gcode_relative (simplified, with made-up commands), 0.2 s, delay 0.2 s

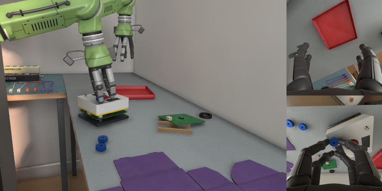R 374 57 93, 17 12 -98, -59 81 0, 19, tips 19 -18 146, 18 17 146, -18 5 146, -18 -6 146. L 298 444 170, 0 0 -100, 0 -100 0, 126, tips 18 74 147, 18 -74 147, -18 -74 147, -18 74 147. Base. Camera 632 -545 270, -22 94 -26, 97 24 4

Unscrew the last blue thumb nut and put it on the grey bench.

T1 G91 G1 X-7.3 Y1.9 Z-0.1 A0.0 B0.1 C25.4 S4.3
